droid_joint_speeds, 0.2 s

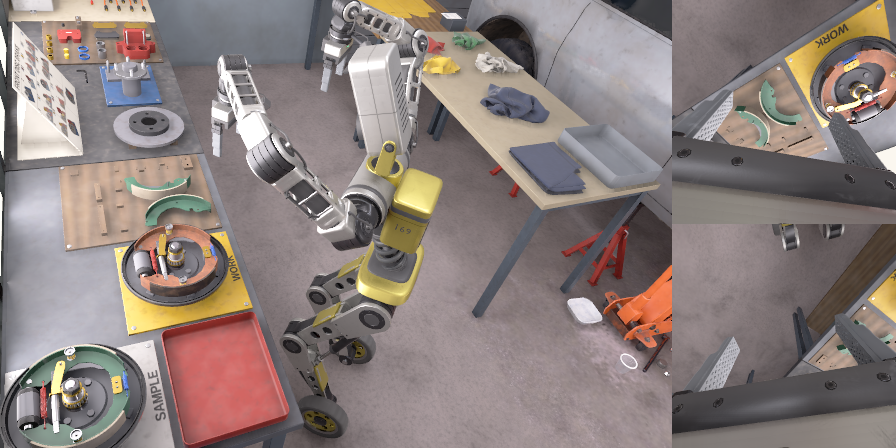R joints 166 38 -117 94 -32 111 -127, 284 -188 439, 0 0 -100, 0 100 0, 110. L joints 139 24 -116 78 -46 98 -133, 441 127 341, 0 0 -100, 0 100 0, 110. Torso joints 364. Base. Camera -86 1146 1165, 14 -72 -68, -92 -35 18

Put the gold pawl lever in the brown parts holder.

[0.02, 0.01, 0.01, 0.02, 0.01, 0.00, 0.01, 0.00, 0.02, 0.01, 0.00, 0.03, 0.00, 0.00, 0.02, 0.00, 0.000, 0.258, 0.000, -0.01]
